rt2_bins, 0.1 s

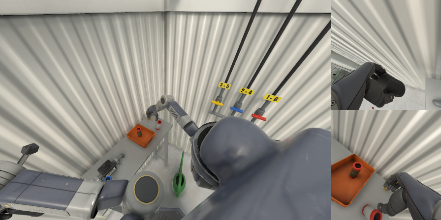R 572 -398 106, 1 0 -100, 96 27 1, 48, tips 15 16 125, 21 79 126, 4 79 125, -12 79 122, -28 80 109. L 455 226 256, 0 0 -100, -57 -82 -1, 47, tips 15 -17 124, 21 -79 125, 4 -78 126, -13 -71 121, -28 -74 109. Base. Camera 93 -60 722, 53 -52 -68, -70 -71 0

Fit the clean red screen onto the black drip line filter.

0 127 128 128 127 128 131 126 128 128 128 128 128 128 128 128 128 128 128 128 128 128 128 128 128 128 128 128 128 170 128 128 128 128 128 128 128 128 128 128 128 128 128 128 128 128 128 128
